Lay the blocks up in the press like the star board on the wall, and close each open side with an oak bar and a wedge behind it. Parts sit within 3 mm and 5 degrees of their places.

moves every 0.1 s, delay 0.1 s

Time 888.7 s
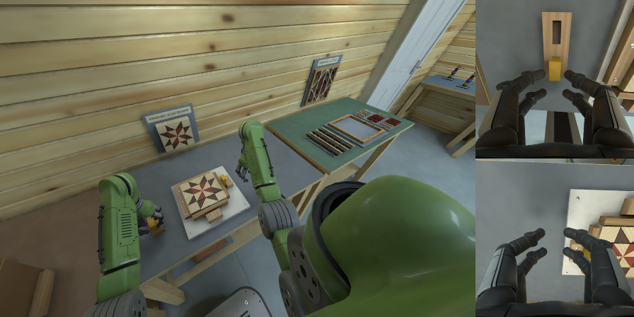C545 R514650371500600500417500445028t518478647i518522647m482522647r482478647e530612300 L414663318501600500582499557028t518522646i518478646m482478647r482522646e441617247

L500512499t500492500i500508500m500505500r500492500
L500509499t500490500i500510500r500490500
L500505499t500496500i500505500m500505500r500496500
Lt500501500i500500499m500505500r500496500
Li500499499m500505500
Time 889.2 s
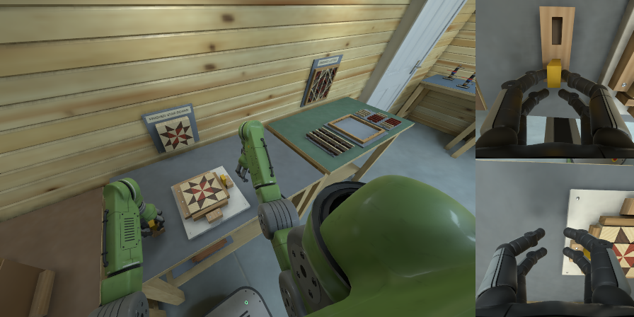C545 R514650371500600500417500445028t518478647i518522647m482522647r482478647e530612300 L414668317500600500582499557016t518516647i518483647m482484647r482514646e441620246

L500500499t500494498i500507498m500504498r500495498
Lt500490497i500514496m500509496r500489496
L500498499t500487495i500519493m500513493r500485493
L500495499m500511495r500488495
L500492499t500488495
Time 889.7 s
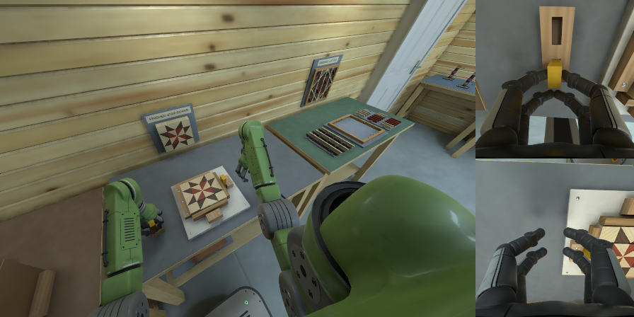C545 R514650371500600500417500445028t518478647i518522647m482522647r482478647e530612300 L414668317500600500582499557013t518515646i518485646m482493643r482505643e441620246

L500487499
L501483499
L505485500499497501500
L510488502499493501500
L516484505499489501500
